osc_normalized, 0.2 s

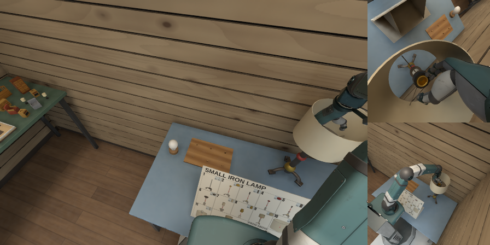R 588 -225 1144, 17 -65 -74, 9 76 -65, 50, tips 15 15 124, 23 80 125, 6 80 125. Base. Camera 13 197 1693, 60 20 -78, 32 -95 0

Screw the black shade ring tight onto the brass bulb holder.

[-0.009, -0.002, 0.015, -0.045, 0.152, 0.626, -0.05, 0.000, 0.000, 0.000, 0.000, 0.000, 0.000, 0.000, 0.000, 0.000, 0.000, 0.000, 0.000]
